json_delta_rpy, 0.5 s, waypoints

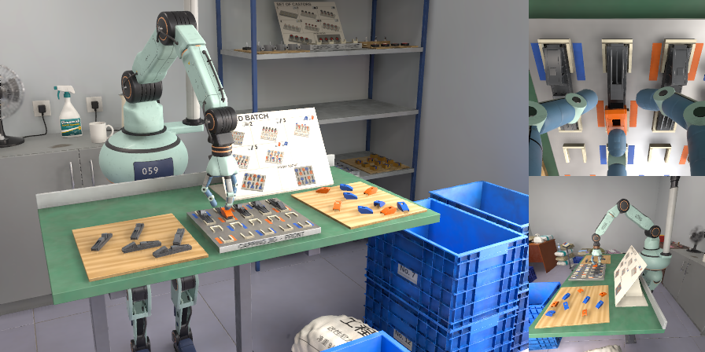R 534 100 63, 1 0 -100, 50 86 0, 41, tips 0 -29 147, 25 14 147, -24 14 146. Base. Camera 1956 -429 603, -87 41 -29, 43 90 -1

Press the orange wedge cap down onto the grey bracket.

{"arm": {"position": {"x": -1.0, "y": -0.1, "z": -17.9}, "rotation": {"roll": 0.2, "pitch": 0.1, "yaw": -0.2}, "grip": 0.30, "index": {"index_x": -0.1, "index_y": -0.2, "index_z": 0.0}, "middle": {"middle_x": -1.3, "middle_y": 0.7, "middle_z": 1.2}}}
